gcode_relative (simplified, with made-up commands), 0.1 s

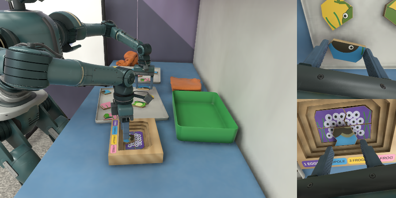R 450 -61 59, 1 1 -100, 49 -87 0, 55. L 379 415 49, 1 1 -100, -98 -17 -1, 72. Base. Camera 706 -690 498, -24 88 -42, 96 27 3

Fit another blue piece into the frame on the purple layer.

T1 G91 G1 X-6.6 Y-2.8 Z2.8 A0.0 B0.2 C9.8 S54.6
T2 G91 G1 X5.9 Y-22.8 Z5.4 A0.0 B-0.3 C-4.3 S62.9
